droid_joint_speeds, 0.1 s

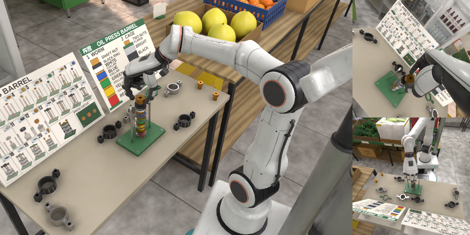R joints 30 -7 113 15 54 -68, 538 -168 213, 0 -1 -100, 99 13 0, 23, tips 21 35 176, 22 98 178, 9 61 106, -14 57 94, -30 55 84. Torso joints 406. Base. Camera 73 635 959, 27 -69 -67, -91 -41 6

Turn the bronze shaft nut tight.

[0.19, 0.40, -0.41, 0.13, 0.99, -1.77, 0.84, 0.000, 0.000, 0.000, 0.000, 0.000, 0.000, 0.000, 0.000, 0.000, 0.000, 0.000, 0.000, 0.000, 0.000, 0.000, 0.000, 0.000, 0.000, 0.00]
